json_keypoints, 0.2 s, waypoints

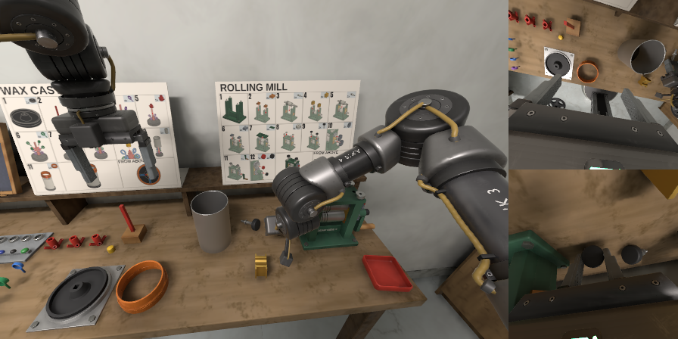R 545 -128 27, 58 0 -82, 0 100 0, 36. L 486 227 293, 0 0 -100, 0 -100 0, 110. Base. Camera 140 -9 498, 85 -8 -52, -10 -100 0
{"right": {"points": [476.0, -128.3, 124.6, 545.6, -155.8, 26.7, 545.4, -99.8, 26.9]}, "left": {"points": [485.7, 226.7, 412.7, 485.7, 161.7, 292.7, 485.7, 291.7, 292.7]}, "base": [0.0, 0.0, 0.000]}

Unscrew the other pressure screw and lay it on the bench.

{"right": {"points": [476.0, -128.3, 119.1, 544.7, -162.6, 20.8, 544.5, -94.6, 20.5]}, "left": {"points": [485.9, 226.6, 412.8, 485.9, 161.6, 292.8, 485.8, 291.6, 292.8]}}
